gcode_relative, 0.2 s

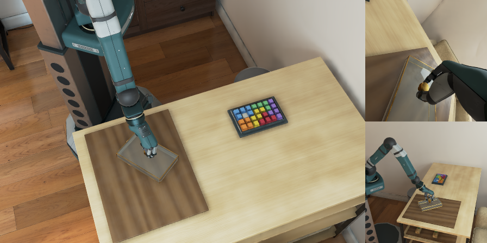R 419 -396 62, -9 -14 -99, 81 -59 1, 10, tips 17 29 124, 16 64 125, 6 44 63. Base. Camera 788 -967 1372, -19 48 -86, 94 34 -2

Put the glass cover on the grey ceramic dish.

G91 G1 X0.4 Y-7.2 Z0.5 A-5.5 B3.9 C7.8 S0.0
